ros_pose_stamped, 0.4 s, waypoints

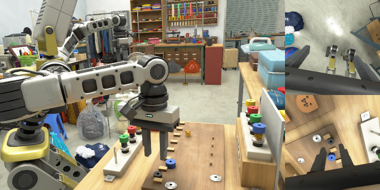R 245 -539 78, 0 0 -100, -63 78 1, 32. L 404 199 212, 0 0 -100, 0 -100 0, 110. Base. Camera 32 -1014 377, 35 89 -27, 92 -38 -6
right_pose: {position: {x: 0.2449, y: -0.5389, z: 0.0785}, orientation: {x: 0.333, y: -0.943, z: -0.003, w: 0.001}}
right_gripper: {position: 0.0319}
left_pose: {position: {x: 0.4037, y: 0.1989, z: 0.2120}, orientation: {x: 1.000, y: 0.000, z: 0.000, w: 0.001}}
left_gripper: {position: 0.1100}
base: {forward: 0.0000, left: 0.0000, turn_left: 0.000}

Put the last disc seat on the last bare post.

right_pose: {position: {x: 0.2470, y: -0.5449, z: 0.0548}, orientation: {x: 0.474, y: -0.881, z: 0.000, w: 0.001}}
left_pose: {position: {x: 0.4037, y: 0.1990, z: 0.2120}, orientation: {x: 1.000, y: 0.000, z: 0.000, w: 0.001}}
